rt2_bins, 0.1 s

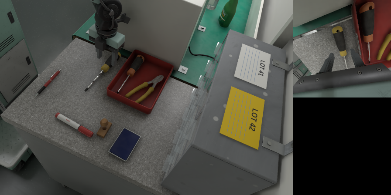R 660 104 55, 0 0 -100, 100 -9 0, 51. Camera 944 -416 676, -11 57 -82, 91 39 14

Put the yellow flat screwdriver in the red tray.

0 128 128 121 128 128 128 136
